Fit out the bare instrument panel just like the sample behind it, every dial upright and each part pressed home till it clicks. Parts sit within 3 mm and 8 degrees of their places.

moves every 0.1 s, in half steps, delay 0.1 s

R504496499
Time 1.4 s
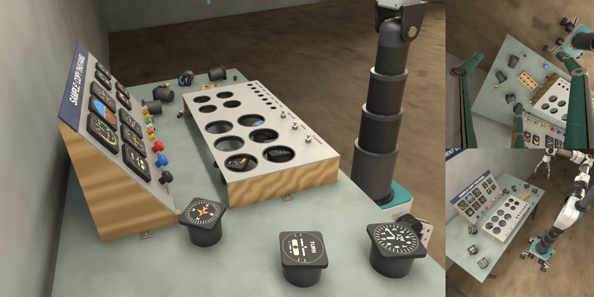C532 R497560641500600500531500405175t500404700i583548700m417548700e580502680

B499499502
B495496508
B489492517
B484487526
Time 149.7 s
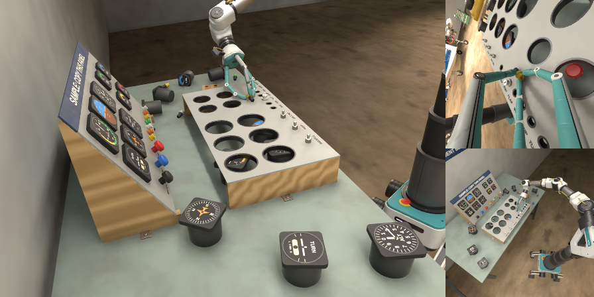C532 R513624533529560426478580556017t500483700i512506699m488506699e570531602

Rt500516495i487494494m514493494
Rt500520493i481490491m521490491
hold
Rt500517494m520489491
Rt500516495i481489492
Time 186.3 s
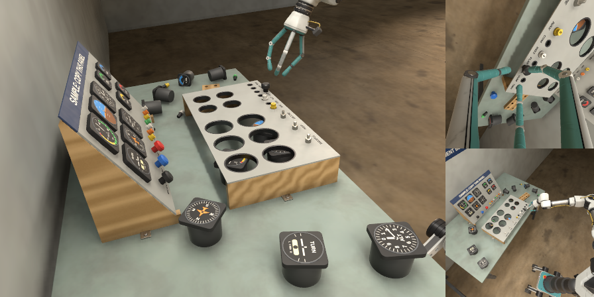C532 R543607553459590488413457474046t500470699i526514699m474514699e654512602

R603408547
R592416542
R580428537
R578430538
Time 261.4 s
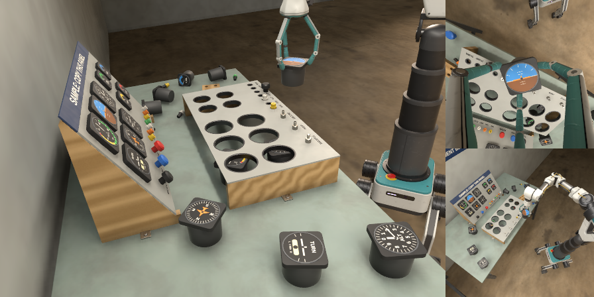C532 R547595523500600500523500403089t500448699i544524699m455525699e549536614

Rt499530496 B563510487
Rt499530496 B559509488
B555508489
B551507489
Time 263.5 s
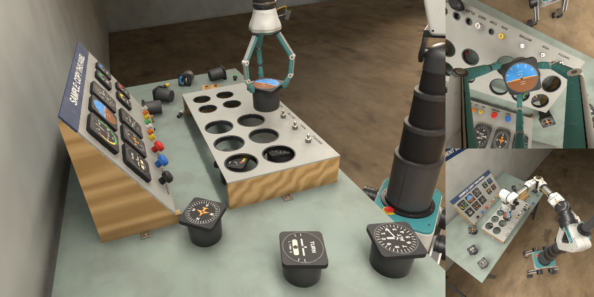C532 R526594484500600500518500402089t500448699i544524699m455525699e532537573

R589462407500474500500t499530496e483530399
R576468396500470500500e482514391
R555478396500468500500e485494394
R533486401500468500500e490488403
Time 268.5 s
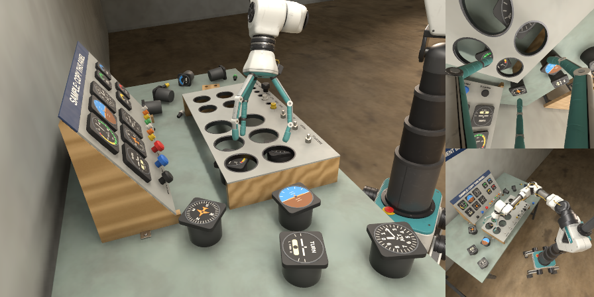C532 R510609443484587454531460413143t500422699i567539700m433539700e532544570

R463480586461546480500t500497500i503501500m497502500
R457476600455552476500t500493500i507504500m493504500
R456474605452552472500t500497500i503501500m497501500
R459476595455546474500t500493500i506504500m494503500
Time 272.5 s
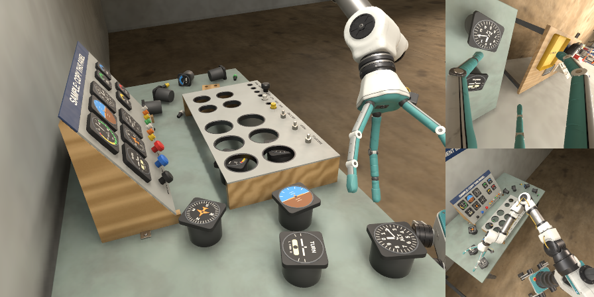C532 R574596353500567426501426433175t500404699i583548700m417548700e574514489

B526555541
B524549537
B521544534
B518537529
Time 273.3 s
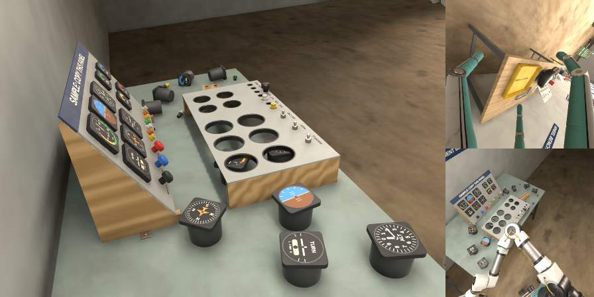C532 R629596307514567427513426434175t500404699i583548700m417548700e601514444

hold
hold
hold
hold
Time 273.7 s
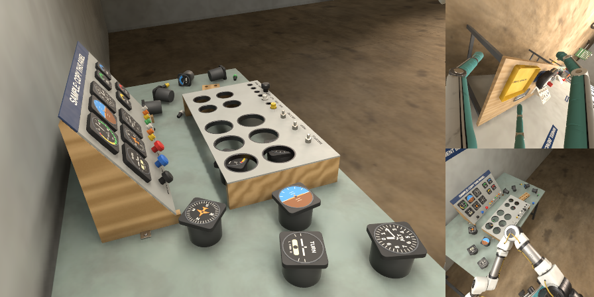C532 R628596307514567427513426434175t500404699i583548700m417548700e601514444

R511494501
hold
hold
hold
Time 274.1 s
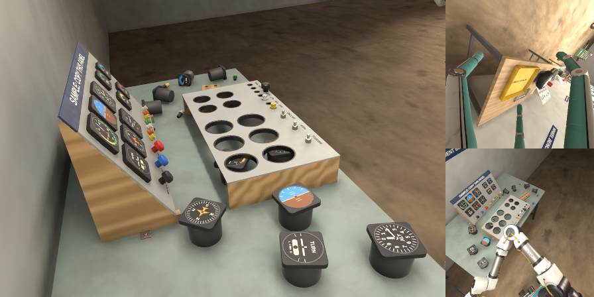C532 R630596307514567427513426434175t500404699i583548700m417548700e601514444

hold
R482498530507512496500
R459496560515526494500
R434496594522542489500
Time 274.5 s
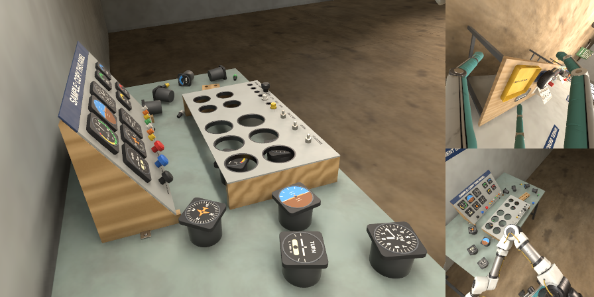C532 R627596310511569428508428431175t500404699i583548700m417548700e602511446

R420496617527550486500
R410498627529556485500
R407498630531558485500
R407500630530560487500
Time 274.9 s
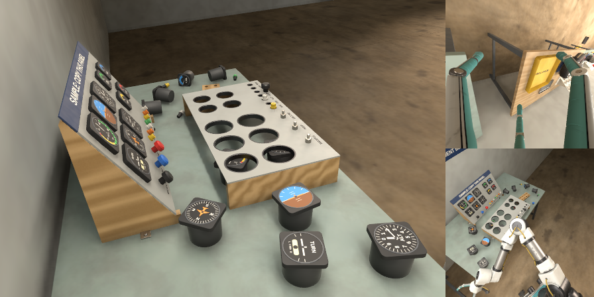C532 R611596330498579438481439423175t500404699i583548700m417548700e605497456

R405500632530562487500
R405500632526562490500
R405498630525564493500
R404498628522564496500
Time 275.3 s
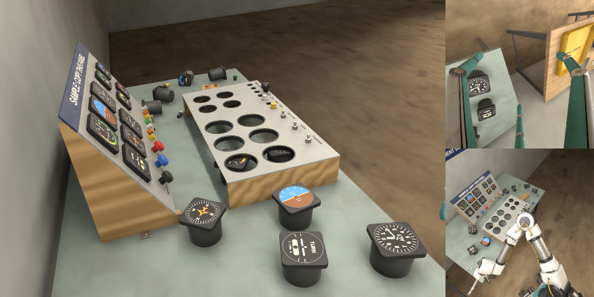C532 R595597352484588454451453427175t500404699i583548700m417548700e611484463

R402500629522566498500e524464526
R403502631519566501500
R404502628518566503500
R404502628517566508500
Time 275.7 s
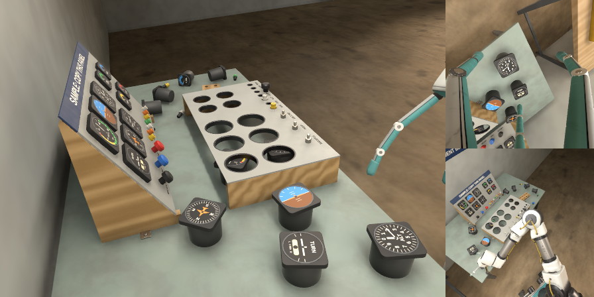C532 R577598374471592472427460445175t500404699i583548700m417548700e616478468

R404500628515568510500
R404502628512568513500
R404502628511568516500
R402502629508566519500
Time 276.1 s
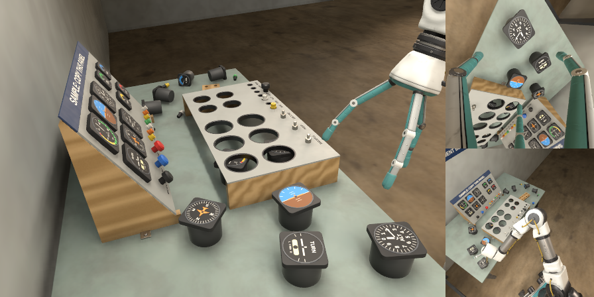C532 R560599396459591492413459473175t500404699i583548700m417548700e618476470

R402504627508564521500
R402504627507564523500
R402504627505564526500
R402506629502562529500
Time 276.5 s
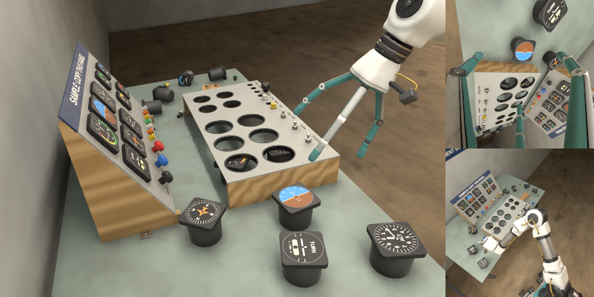C532 R543600418450586512414449503175t500404699i583548700m417548700e617477470

R402504627501560531500
R404506626501560533500
R406506621501558533500
R418512605503550530500
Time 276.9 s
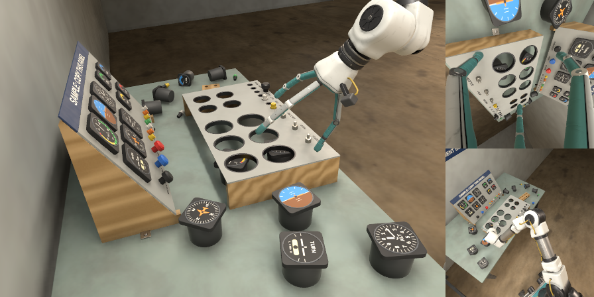C532 R526601439443576531430436530175t500404699i583548700m417548700e614482469

R435518584503540524500
R459532554503524516500
R481542528
R491552513501504504500
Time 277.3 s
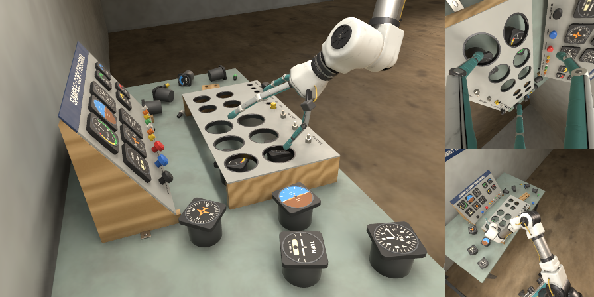C532 R517605451442570542443429541175t500404699i583548700m417548700e610489465

R492556509
R487558512502500506500
R480558516505500509500
R473556522511500516500
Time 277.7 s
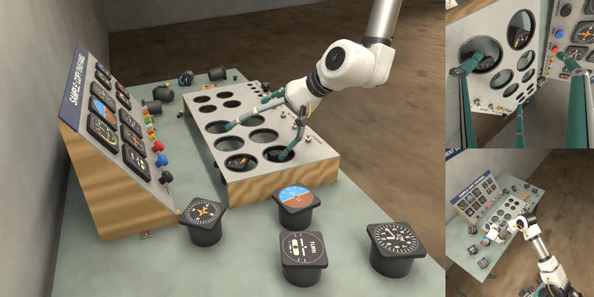C532 R515614453441568543445427540175t500404699i583548700m417548700e607496462

R471550523514500519500
R480536516
hold
hold
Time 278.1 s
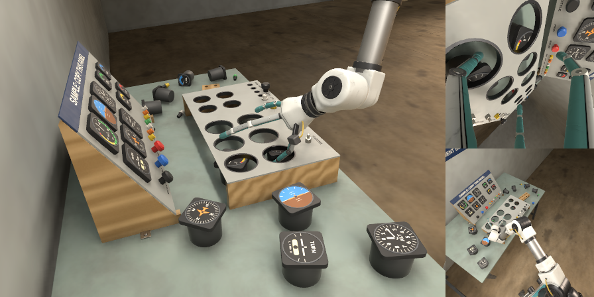C532 R510621456436560547451420536175t500404699i583548700m417548700e604503457

R503498503501500502500
hold
hold
hold
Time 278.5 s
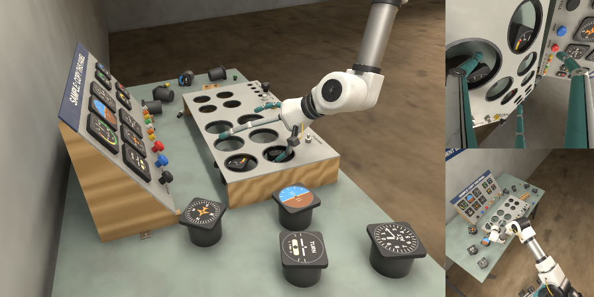C532 R510621456435560547452420536175t500404699i583548700m417548700e604504456

hold
R504496499
hold
R506496498
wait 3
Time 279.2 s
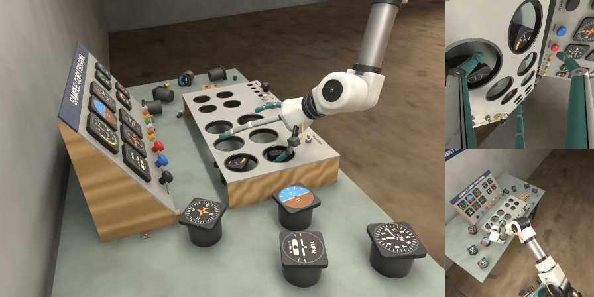C532 R511621456435560547452420536175t500404699i583548700m417548700e604504457

R497508505507500508500
R494518508513502515500
R500520513513514515500
R506510515507528510500
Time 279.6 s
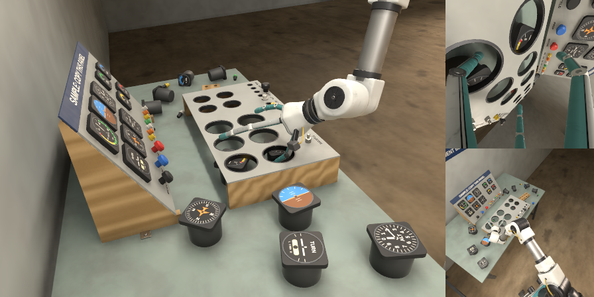C532 R510623457433554551457416533175t500404699i583548700m417548700e603508454

R518502520504540505500
R523498520501546502500
R526498517502546501500
R526496517502546501500
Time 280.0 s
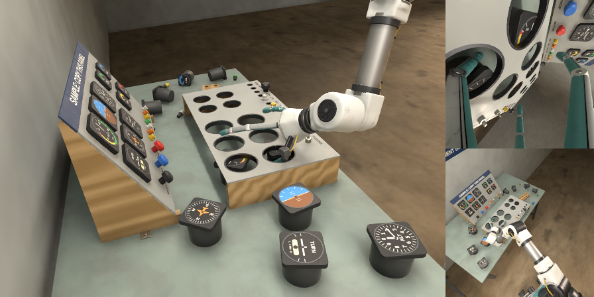C532 R513623461445552566468414540175t500404699i583548700m417548700e602514450

R527496515505546503500
R527494515507546504500
R527496513509546503500
R529496514514546504500
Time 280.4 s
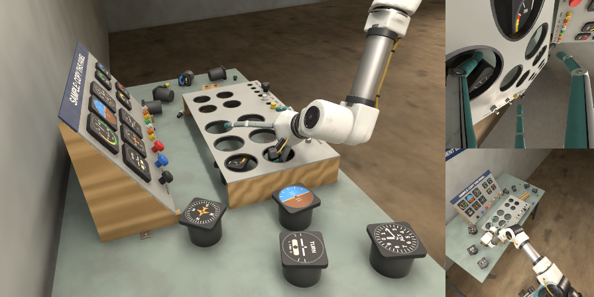C532 R518623464463549579480413544175t500404699i583548700m417548700e601522444

R529496512516544504500
R528496510518540505500
R526496509518534503500
R524496510520528503500
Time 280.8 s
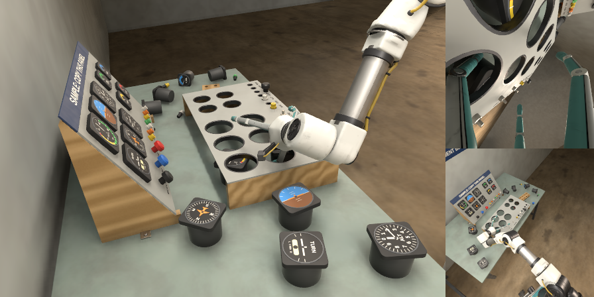C532 R522622467482541590493409540175t500404699i583548700m417548700e602534436

R520496511520522503500
R518494511519514501500
R512494513519506501500
R508494514517498501500
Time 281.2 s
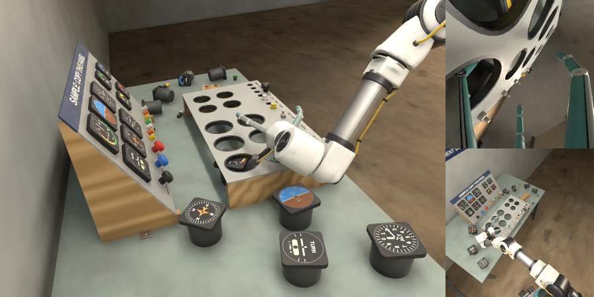C532 R525622468492531595497405531175t500403699i583548700m417548700e605547428

hold
R507490504504496501500
R509472487487500500500
R513452467470502498500
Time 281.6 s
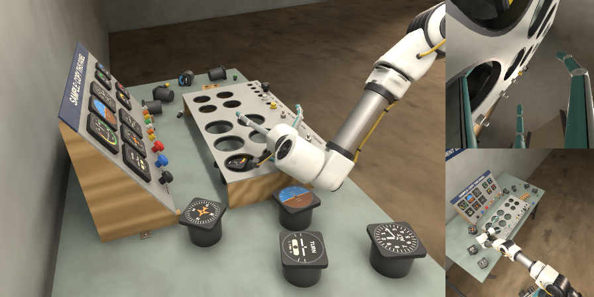C532 R524621468490528596497404528175t500404699i583548700m417548700e605548428

R516434447457502496500
R515424437455502496500
R513422438457500496500
R509424445463500496500
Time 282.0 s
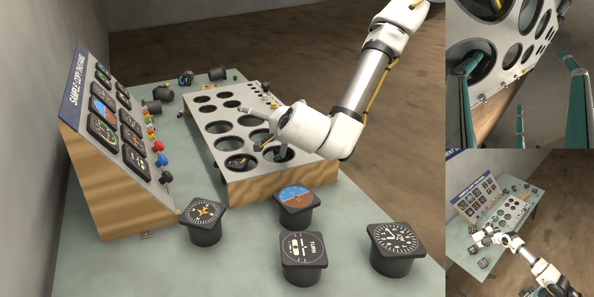C532 R526612458491549586496413549175t500404699i583548700m417548700e601527439

R508426464476500497500
R508428483
R505436494496502499500
R504446499t500503500i498499500m502499500
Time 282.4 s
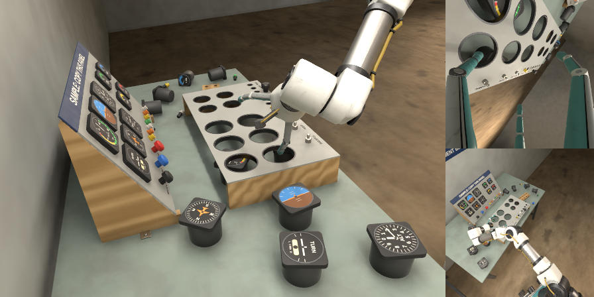C532 R527601453492558581494419558175t500404699i583548700m417548700e601518446

R502454501t500509500i493496500m507496500
R505460503500500500500t500512500i490494500m509495500
R503470503t500512500i490494500m509495500
Rt500512500i491494500m509495500
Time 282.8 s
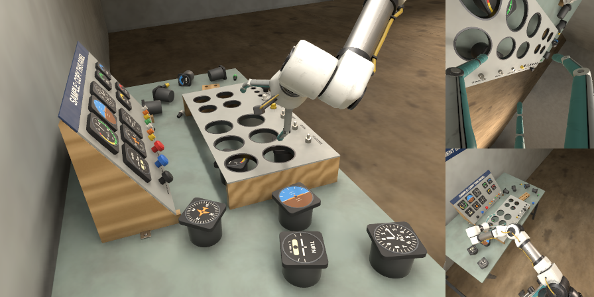C532 R527595453492559581494419559154t500418700i572542700m427542700e601515448

Rt500512500i491494500m509495500
Rt500512500i491495500m509495500
Rt500512500i490495500m509495500
Rt500511500i490495500m509495500
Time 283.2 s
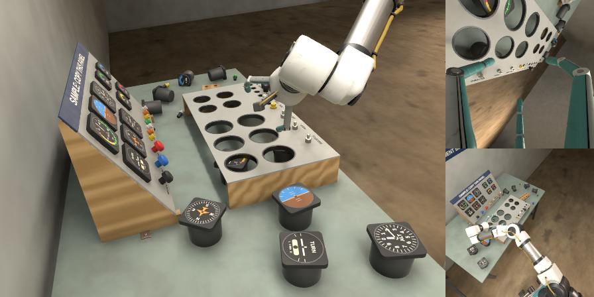C532 R527594453492559581494419558124t500434700i560535700m439535700e601515448

Rt500505500i491495500m509495500
Rt500503500i496498500m503498500 B497501494
Ri497498500m503498500 B489501480
Rt500503500i497498500m503498500 B480502463
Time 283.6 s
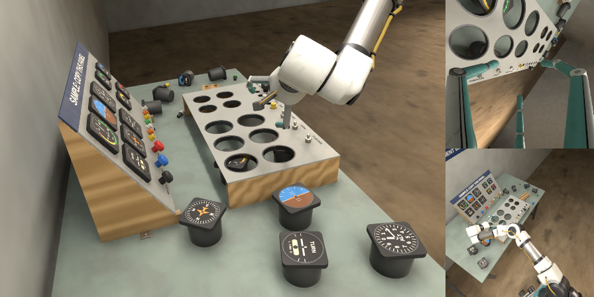C532 R527594460494558581496419558108t500441700i552530700m446531700e602515454

Rt500511499i486492499m514492499 B472503448
Rt500501500i499500500m500500499 B467504439
Rt500496500i504502500m497502500 B466504438
Ri507504500 B469504444
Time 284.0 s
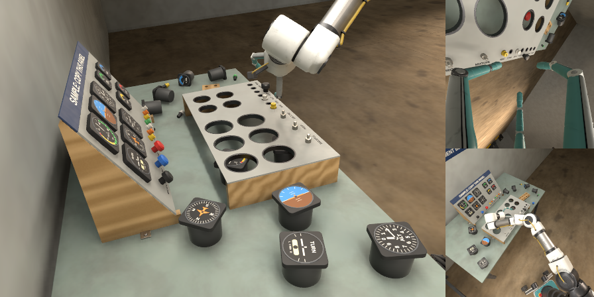C532 R536595510508559581506419558100t500443699i548528700m450529699e608515491

B476503456
B486502473
hold
hold
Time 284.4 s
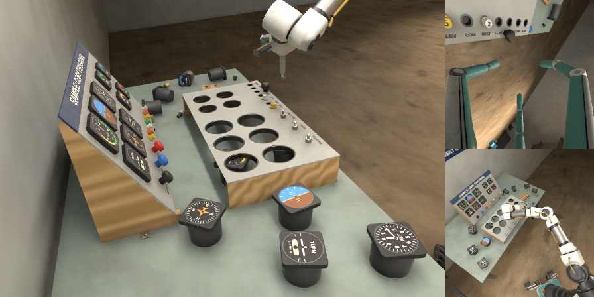C532 R544594536515559579511419558104t500441699i550529699m449529700e614515510

hold
hold
hold
hold
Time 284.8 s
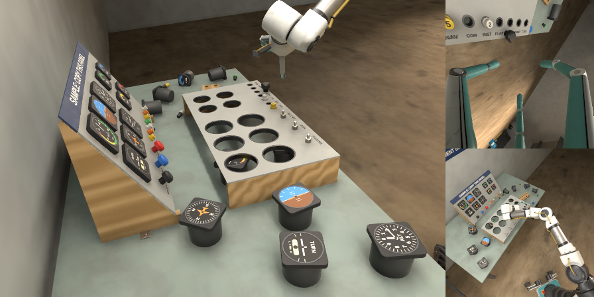C532 R544594535515559580511419558104t500441699i550529699m449529700e614515509

hold
R510502491499484490500
R516506483496466480500
R521512473495448470500
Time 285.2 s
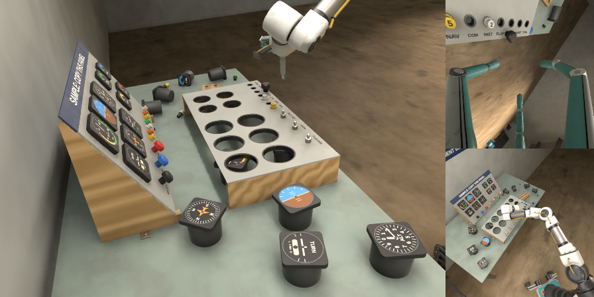C532 R544595534512558580503419559104t500441699i550529699m449529700e614514510

R526514467493438462500
R527516465494432458500
R527518463493428456500
R527518463496428457500
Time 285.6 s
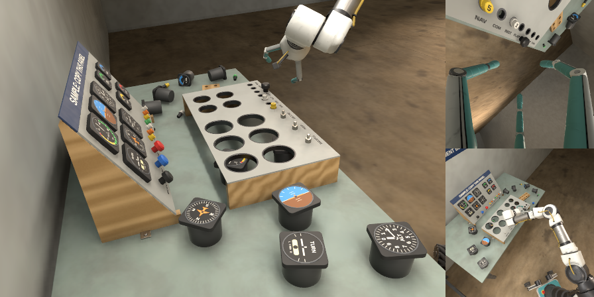C532 R546598528495560580464424555104t500441699i550529699m449529700e618507516

R527518463498428457500
R527518463500428458500
R525520464502428458500
R525518464505426459500
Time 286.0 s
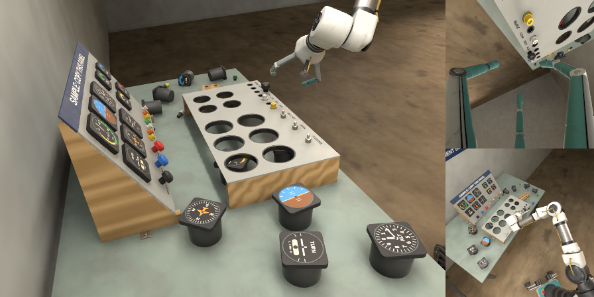C532 R549602522478563574429437533104t500441699i550529699m449529700e621501520

R525518465507426460500e515478514
R525518465510426464500
R525518465513428465500
R522518469514434471500
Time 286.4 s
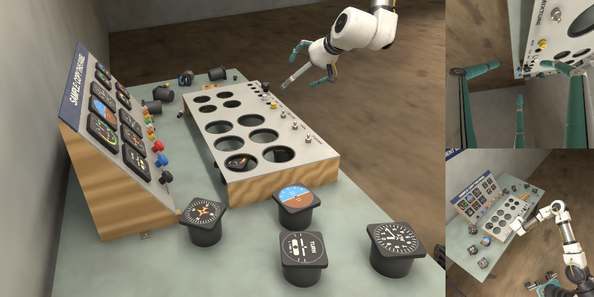C532 R551605515463566565411454496104t500441699i550529699m449529700e624496522

R521516471515440475500
R519514473517444478500
R520514475517444480500
R519516473521438479500
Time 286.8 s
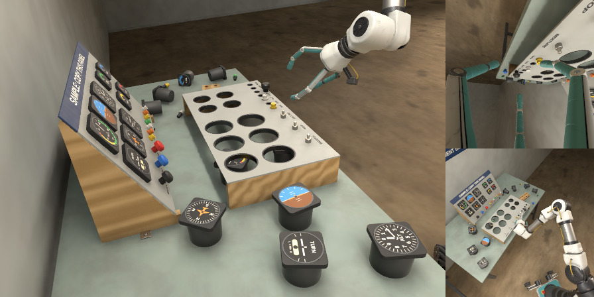C532 R553608510451566557413468462104t500441699i550529699m449529700e625492522

R522518469525434478500
R523520466531430478500
R523522466536428479500
R523522466539426482500
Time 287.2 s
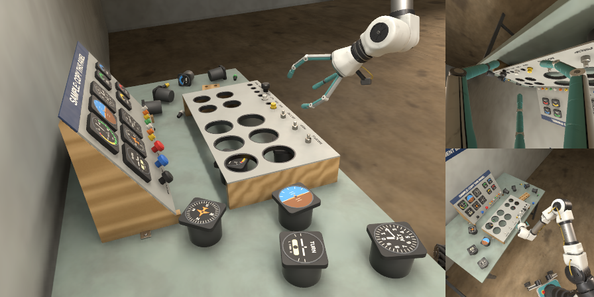C532 R556611505439564546432487428104t500441699i550529699m449529700e625490520

R523522466539428484500
R523522466540430488500
R520520469539436491500e485516484
R519518472536444494500
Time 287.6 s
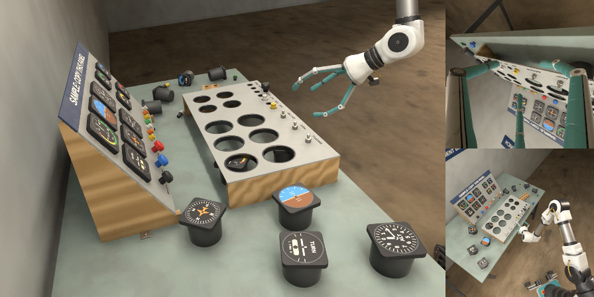C532 R558615498428560534465510407104t500441699i550529699m449529700e622490516

R518516476532450497500
R517516474535448498500
R519518473542444500500
R518520470546440501500
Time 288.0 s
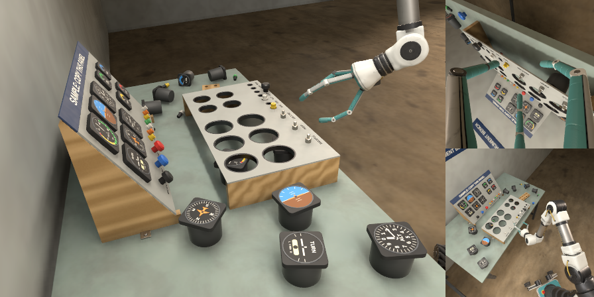C532 R560618493420556523494530405104t500441699i550529699m449529700e620493513

R520522467551438504500
R520522467554438507500
R521524467557438510500
R521524467558440512500
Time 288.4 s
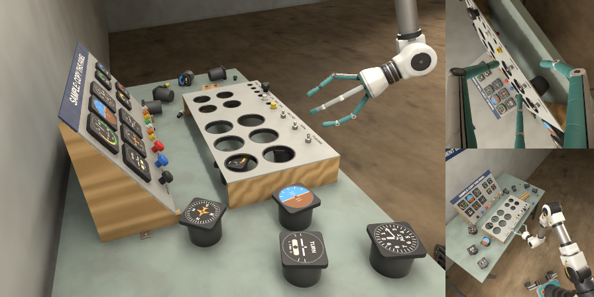C532 R562621487413548509523557421104t500441699i550529699m449529700e616500509

R521524465559442516500
R520522467559444518500
R520522467559446522500
R518522470559446522500
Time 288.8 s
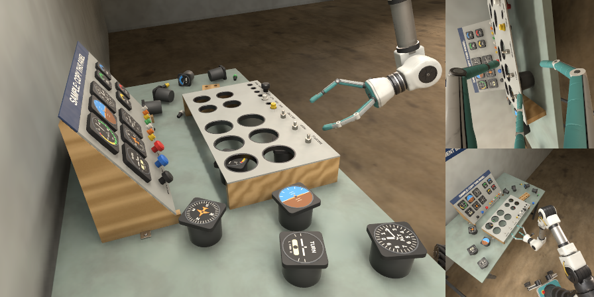C532 R565625481408539495537581455104t500441699i550529699m449529700e613510507

R518522470557448523500
R515520473552454520500
R511516474545460518500
R500512477536468516500
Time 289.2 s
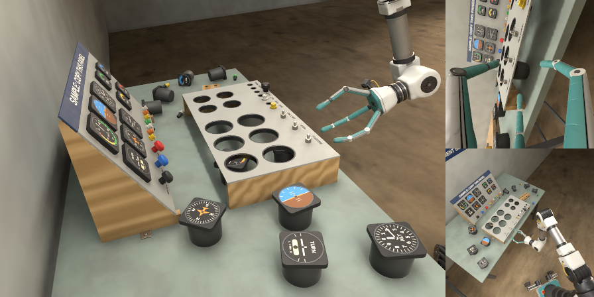C532 R567628475407532480534594491104t500441699i550529699m449529700e612519506

R489508478529474512500
R487504483519482509500
R490502488
R496500495505496503500
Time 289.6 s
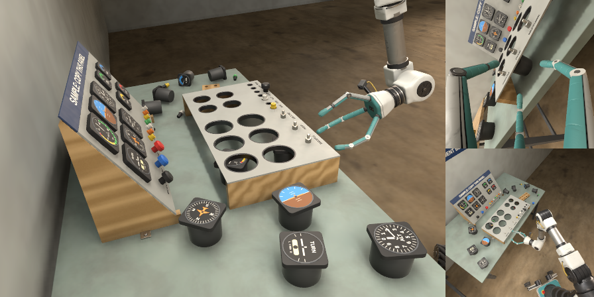C532 R565629472408529473528596507104t500441699i550529699m449529700e612521506

R499498498
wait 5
R500498500
hold
hold
